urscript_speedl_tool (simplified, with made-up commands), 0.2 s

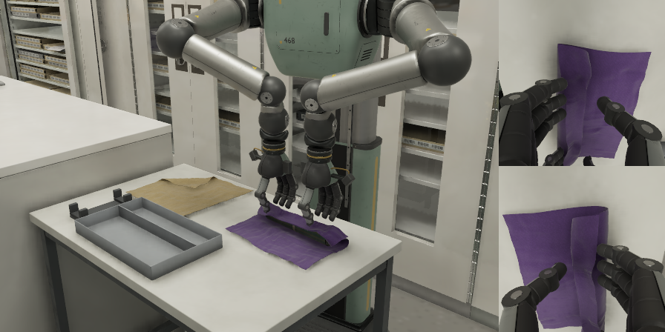R 56 597 1350, 0 100 0, 73 0 68, 39, tips 0 -29 145, 23 28 147, 0 28 147, -23 28 146. L 158 581 1235, 0 100 -1, -73 -1 -69, 39, tips 0 29 145, 23 -27 146, 0 -28 147, -23 -28 147. Base. Camera 662, -1 34 94, 100 2 0

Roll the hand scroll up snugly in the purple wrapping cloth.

right: speedl(in_tool([0.006, -0.011, -0.081, 0.00, 0.00, 0.00]), a=5)
right: rq_move(175)
right: set_thumb([0.000, 0.000, 0.000])
right: set_index([0.000, 0.000, 0.000])
right: set_middle([0.000, 0.000, 0.000])
right: set_ring([0.000, 0.000, 0.000])
left: speedl(in_tool([-0.058, -0.025, -0.079, 0.00, 0.00, -0.67]), a=5)
left: rq_move(175)
left: set_thumb([0.000, 0.000, 0.000])
left: set_index([0.000, 0.000, 0.000])
left: set_middle([0.000, 0.000, 0.000])
left: set_ring([0.000, 0.000, 0.000])
set_base([0.000, 0.000, 0.00])
